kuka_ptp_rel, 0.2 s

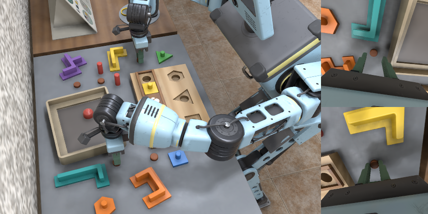R joints 129 59 -88 118 -86 94 -115, 464 -271 20, 1 0 -100, -9 -100 0, 24. L joints 131 18 -89 55 93 -95 32, 673 167 48, 0 -1 -100, -8 -100 1, 44. Torso joints 275. Base. Camera 757 838 1022, -21 -63 -75, -95 32 0

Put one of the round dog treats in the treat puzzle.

R: PTP_REL {A1 1.91, A2 -1.25, A3 1.75, A4 0.78, A5 2.65, A6 2.30, A7 2.33}
R: GRIP(21.3)
